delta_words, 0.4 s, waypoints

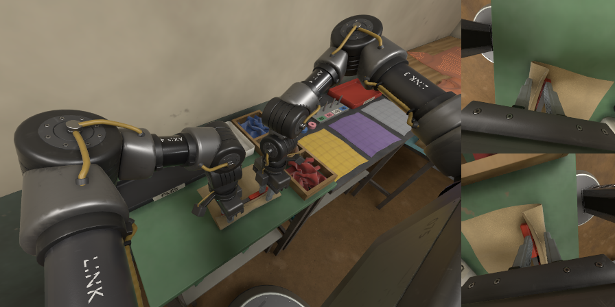R 140 577 358, 0 100 -9, 53 -8 -84, 24. L 16 582 285, 9 100 -4, -52 8 85, 24. Base. Camera 615, 3 74 67, 100 -5 0

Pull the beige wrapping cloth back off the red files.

R right 0 tipaway 0 close 12 L right 0 close 10 B500500500
